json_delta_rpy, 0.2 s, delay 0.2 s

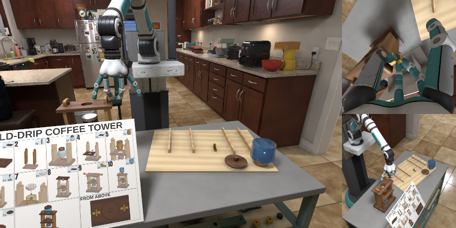R 610 -190 279, 0 -2 -100, 100 -4 0, 8, tips 0 -13 145, 88 -29 145, 6 9 145, -7 10 145, -89 -29 146. Base. Camera 1380 -133 502, -91 19 -37, 21 98 -2

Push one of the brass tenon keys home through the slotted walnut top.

{"arm": {"position": {"x": -0.4, "y": -7.9, "z": -0.4}, "grip": 0.00}}
